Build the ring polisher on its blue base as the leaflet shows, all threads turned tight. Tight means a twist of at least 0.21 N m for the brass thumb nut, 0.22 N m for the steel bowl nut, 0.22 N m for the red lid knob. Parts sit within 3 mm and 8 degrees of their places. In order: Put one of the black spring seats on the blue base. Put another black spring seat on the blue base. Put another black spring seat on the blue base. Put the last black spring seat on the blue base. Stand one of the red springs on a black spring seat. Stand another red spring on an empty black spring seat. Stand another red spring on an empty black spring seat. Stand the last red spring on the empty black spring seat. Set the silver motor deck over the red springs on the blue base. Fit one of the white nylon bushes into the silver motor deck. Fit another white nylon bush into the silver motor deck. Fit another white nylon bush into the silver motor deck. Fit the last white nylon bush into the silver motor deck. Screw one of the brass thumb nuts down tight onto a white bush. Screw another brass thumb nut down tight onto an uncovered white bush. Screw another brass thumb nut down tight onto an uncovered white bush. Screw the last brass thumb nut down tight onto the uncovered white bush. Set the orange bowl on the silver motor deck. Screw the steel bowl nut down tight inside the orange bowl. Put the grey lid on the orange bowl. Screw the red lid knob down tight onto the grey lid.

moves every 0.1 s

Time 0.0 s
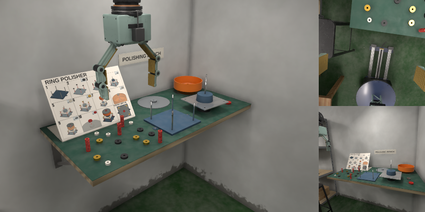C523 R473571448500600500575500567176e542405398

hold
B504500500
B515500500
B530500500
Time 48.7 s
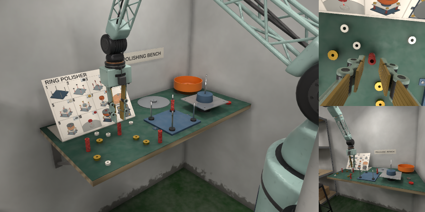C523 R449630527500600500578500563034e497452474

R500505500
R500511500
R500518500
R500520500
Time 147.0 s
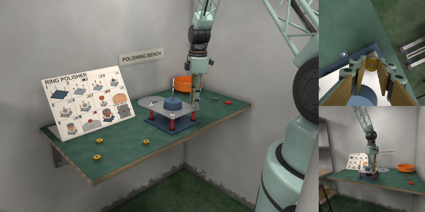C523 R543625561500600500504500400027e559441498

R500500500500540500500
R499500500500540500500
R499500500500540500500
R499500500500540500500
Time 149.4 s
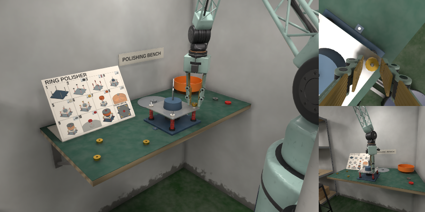C523 R543625561500600500597500474039e559441498

R500501500500460500500
R500501500500460499500
R500500500500460499500
R500499500500460500500
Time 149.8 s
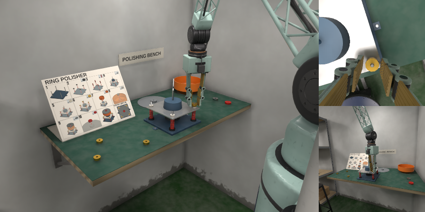C523 R543625561500600500594500535039e558441498

R501500500500460500500
R500500500500460500500
R499500500500460500500
R500500500500460500500
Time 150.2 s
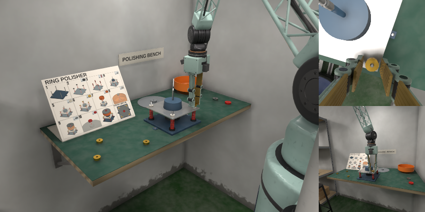C523 R543625561500600500556500583039e558441498

R500500500500460500500
R500500500500460500500
R500500500500460500500
R500500500500460500500
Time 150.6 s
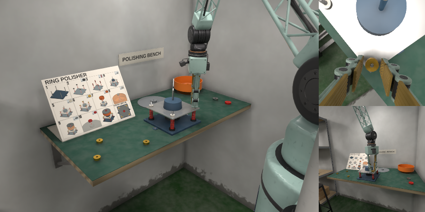C523 R543625561500600500497500600039e559441498

R500500500500460500500
R500500500500460500500
R500500500500461500482
R500500500500467500500
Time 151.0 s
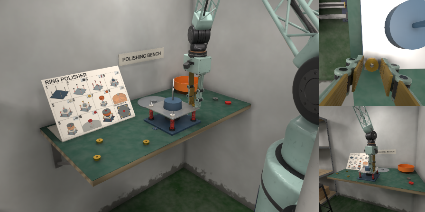C523 R543625561500600500441500581039e559441498

R500500500500477500500
R500500500500495500500
R500500500500513500500
R500500500500527500500
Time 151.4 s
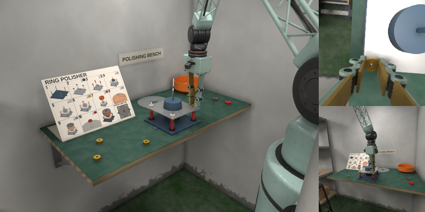C523 R543625561500600500442500582027e559441498

R500500500500536500493
R500500500500539500504
R500500500500540500500
R500500500500540500500
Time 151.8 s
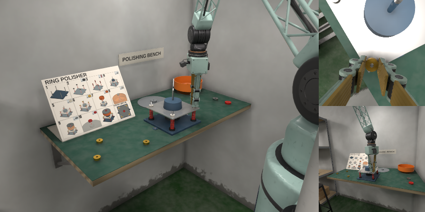C523 R543625561500600500499500600027e559441498

R500500500500539500500
R500500500500539500500
R500500500500540500500
R500500500500540500500
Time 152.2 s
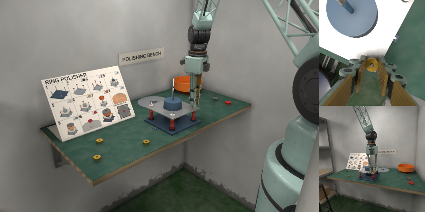C523 R543625561500600500556500583027e559441498

R500500500500539500500
R500500500500539500500
R500500500500539500500
R500500500500539500500
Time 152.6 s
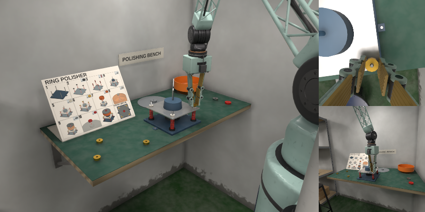C523 R543625561500600500593500536027e559441498

R500500500500540500500
R500500500500539500500
R500500500500539500500
R500500500500537500500
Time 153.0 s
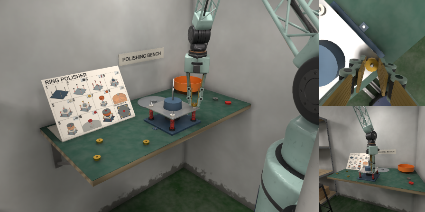C523 R543625561500600500597500477027e559441498

R500500500500531500500
R500500500500522500500
R500500500500511500500
hold
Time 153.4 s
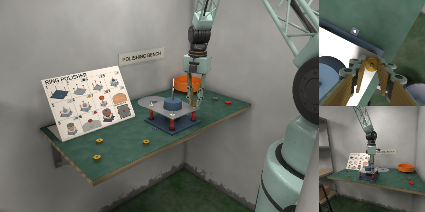C523 R543625561500600500587500451027e559441498

hold
R500500500500508500500
R500500500500517500500
R500500500500524500500
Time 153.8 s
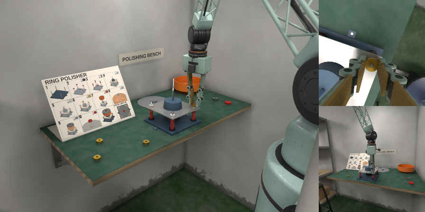C523 R543625561500600500577500437027e559441498

R500500500500530500500
R500500500500533500500
R500500500500533500500
R500500500500533500500
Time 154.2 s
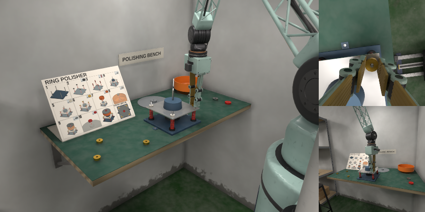C523 R543625561500600500538500407027e559441498

R499500500500533500500
R499500500500533500500
R500500500500495500500
hold
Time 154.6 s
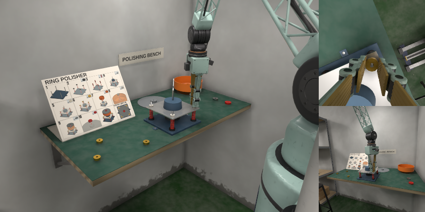C523 R543625561500600500522500402027e559441498

R501500500500490500500
hold
hold
R500500500500512500500
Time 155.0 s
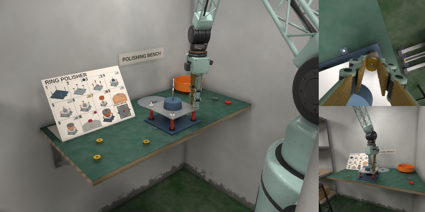C523 R543625561500600500522500402027e559441498

R500500500500523500500
R500500500500519500500
hold
hold
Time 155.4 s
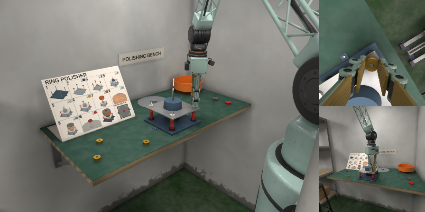C523 R543625561500600500502500400028e559441498

hold
R500500500500501500516
hold
hold
hold
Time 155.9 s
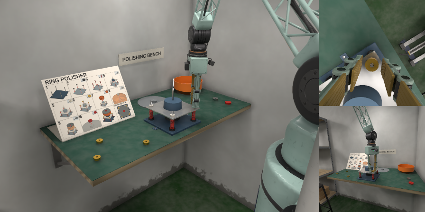C523 R543625561500600500501500400044e559441498

hold
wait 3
R500494500500501500500
R500487500
R498479498500499500500
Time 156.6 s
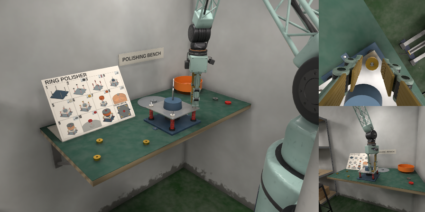C523 R543622561500600500500500400044e559439497

R495476495500496500500
R487479488500490499500
R478487480499485499500
R472494475499482500500
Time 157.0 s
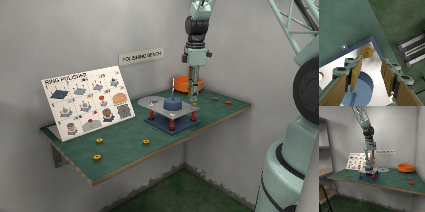C523 R538614556500600500514500401044e556432490

R471498473499482500500
R471501473500482500500
R470503473499482500500
R471504474499482501500
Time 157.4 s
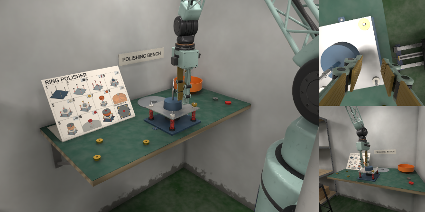C523 R525614544501600501541501409044e547429484

R471507473499482501500
R472508473499482501500
R472509474499482500500
R472511474499483500500
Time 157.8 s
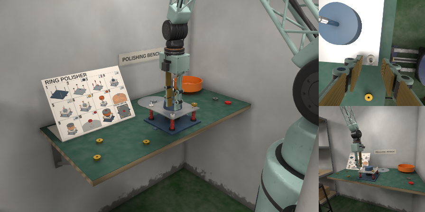C523 R512617532501600501565500424044e537429479

R472513474499483501500
R473514475499482501500
R473514476499482501500
R473516475499482501500
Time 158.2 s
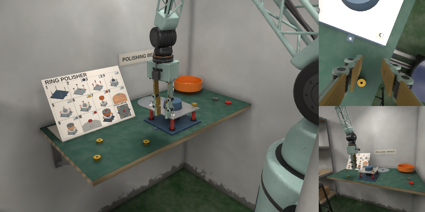C523 R500623521501600501583500444044e526432476

R475519476499482501500
R475521477499482501500
R476523479499483501500
R479525480499483501500
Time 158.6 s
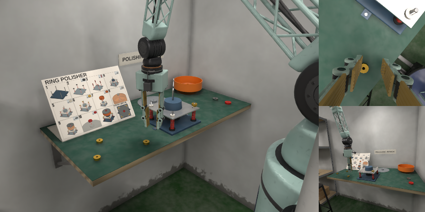C523 R489632511501600500595499469044e514438475

R482526483500484501500
R487520488500488501500
R492513492500492501500
R497506497
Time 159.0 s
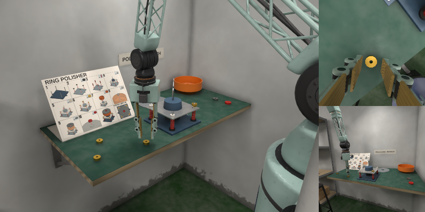C523 R483641505501600501599499488044e506445475

R499502499499499501500
R500500500
hold
hold
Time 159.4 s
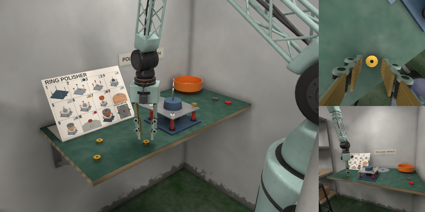C523 R482642505500600500599500489044e506445475

R500503500
R500507500
R500513500
R500516501
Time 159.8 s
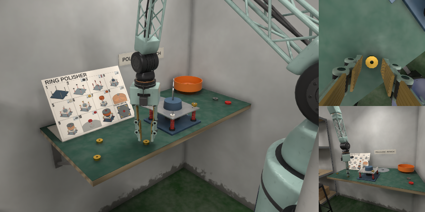C523 R482645505500600500599500489044e505448477

R500514501
R500509500
hold
R500501500
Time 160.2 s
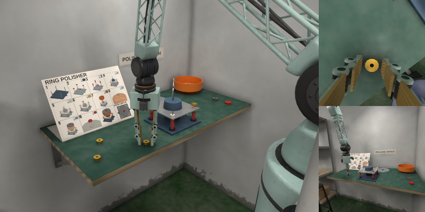C523 R482649505500600500599500489044e504451479

hold
R500500500500500501472
hold
hold
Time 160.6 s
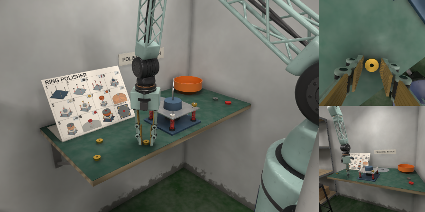C523 R483649505499600500599501489033e504451479

hold
hold
hold
hold
hold
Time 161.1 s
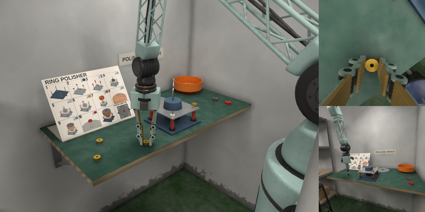C523 R482649505499600500599501489028e504451479

R503496503500497499500
R506490506501493499500
R511484510500488500500
R515479513500484500500
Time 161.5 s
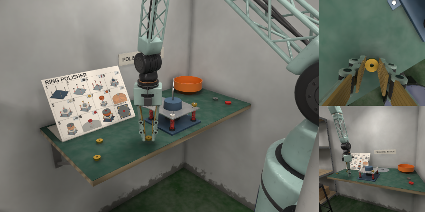C523 R486644509500600500600500503028e507448479

R516478515500482500500
R515477515500482499500
R516479515500482499500
R517478516500482499500
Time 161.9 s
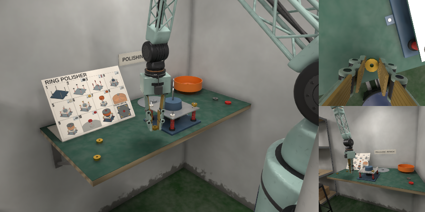C523 R493634515499600500595500531028e517441479

R517479516500482499500
R516479516500482499500
R517480516500482499500
R518480517500482499500
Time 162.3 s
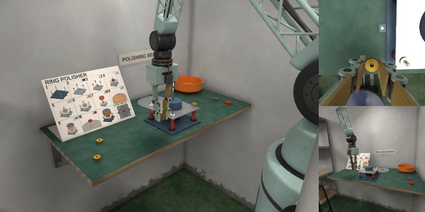C523 R501625522500600500583500556028e526434478

R518481517500482500500
R519483518500482500500
R520486519501482499500
R519488519501483499500
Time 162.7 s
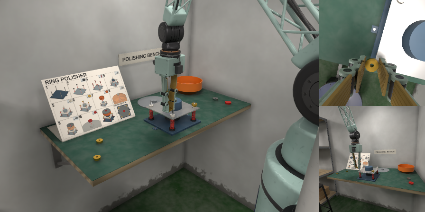C523 R509618530499600500564500577028e535430479

R516495515500487499500
R512501511500491499500
R506503506501495499500
R501500501
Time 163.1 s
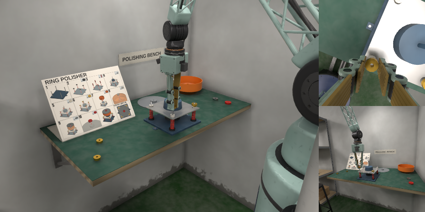C523 R514617534500600500554500584028e539431481

R499499499501500500500
hold
hold
R500504500
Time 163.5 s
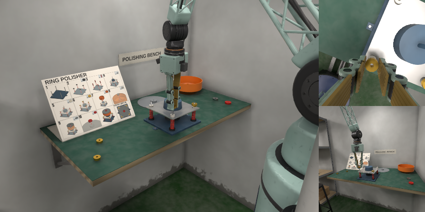C523 R513617534500600500554500584028e539430481

R500508500
R500509501
R500507500
R500508500
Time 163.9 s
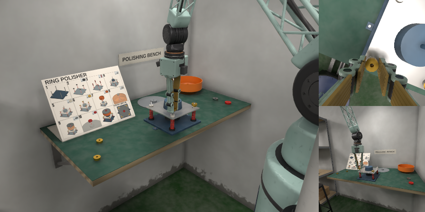C523 R513621534500600500554500584028e538432483

R500509500
R500509500
R500506500500501500500
R500503500500508500500
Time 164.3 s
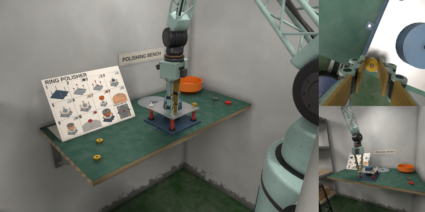C523 R513624534500600500556500583028e537435485

R500501500500517500500
R500501500500527500500
R500501500500536500500
R500501500500540500500
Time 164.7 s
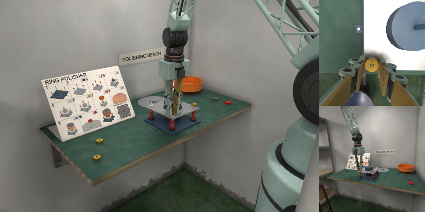C523 R513624534500600500586500550028e537435485

R500501500500541500500
R500501500500541500500
R500501500500541500500
R500501500500540500500
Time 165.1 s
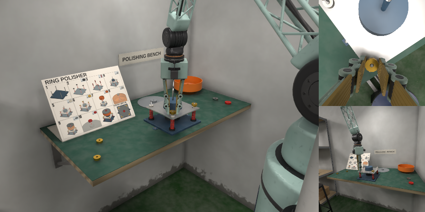C523 R513624534500600500600500491028e537435485

R500501500500540500500
R500501500500541500500
R500501500500541500500
R500501500500540500500
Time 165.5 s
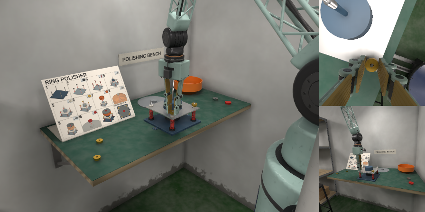C523 R513624534500600500576500435028e537435485

R500501500500540500500
R500501500500541500500
R500501500500540500500
R500501500500540500500
